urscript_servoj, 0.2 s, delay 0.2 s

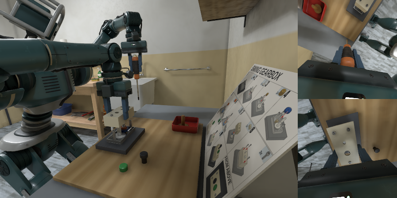R joints 103 35 -94 107 -79 91 -9, 424 -114 969, 0 -1 -100, 99 -17 1, 57. L joints 141 22 -123 90 137 -83 148, 442 101 1109, 0 -2 -100, -99 -13 0, 29. Torso joints 336. Base. Camera 641 -580 1159, -20 94 -26, 98 20 -6
servoj([1.8043, 0.6134, -1.6387, 1.8644, -1.3753, 1.5840, -0.1576]) # right
rq_move(122) # right
servoj([2.4639, 0.3858, -2.1538, 1.5706, 2.3962, -1.4542, 2.5913]) # left
rq_move(188) # left
set_torso([0.336])
set_base([0.000, 0.000, 0.0000])

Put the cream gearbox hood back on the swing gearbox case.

servoj([1.7836, 0.6152, -1.6504, 1.8716, -1.3958, 1.5648, -0.1542]) # right
rq_move(144) # right
rq_move(253) # left
set_base([0.000, 0.000, -0.0001])
